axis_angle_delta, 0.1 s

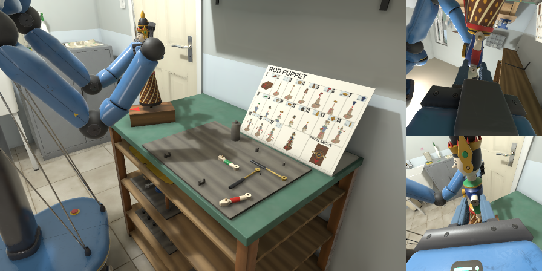R 516 3 306, 6 96 -26, 100 -6 1, 28. L 526 122 299, -7 -100 0, 100 -7 1, 28. Base. Camera 335 -1132 520, 31 84 -45, 94 -35 0

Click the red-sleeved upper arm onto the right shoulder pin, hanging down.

right position: 0.0 0.4 -0.1; rotation: 0.73 -0.21 -0.65 0.1
left position: 0.0 -0.5 0.0
base: 0.0 0.0 0.0
